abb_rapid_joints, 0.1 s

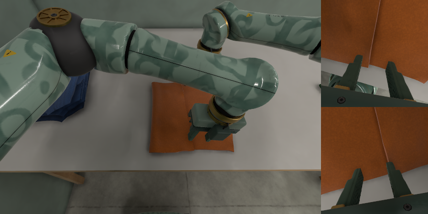R joints 106 29 -98 84 -109 90 27, 583 -118 846, -1 16 -99, 0 99 16, 40. L joints 109 -14 -99 90 131 -108 137, 372 -110 848, 0 16 -99, 0 -99 -16, 40. Torso joints 206. Base. Head 0 54. Camera 200 0 1228, 58 0 -81, 0 -100 0
T_ROB_R: MoveAbsJ [106.1,29.1,-98.1,84.3,-108.7,90.1,27.2], vmax, fine, tool0;
T_ROB_R: g_MoveTo 40.3;
T_ROB_L: MoveAbsJ [109.1,-13.6,-99.0,90.0,130.8,-107.8,137.4], vmax, fine, tool0;
T_ROB_L: g_MoveTo 40.5;
Set_torso [205.7];
Set_base [0.0,0.0,0.0];
Set_head [-0.1,54.3];

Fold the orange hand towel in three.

T_ROB_R: MoveAbsJ [109.7,30.8,-100.8,85.0,-109.9,94.1,24.6], vmax, fine, tool0;
T_ROB_L: MoveAbsJ [108.9,-14.8,-96.2,88.2,128.4,-105.8,136.3], vmax, fine, tool0;
Set_base [0.0,0.2,0.0];
Set_head [-0.1,54.4];
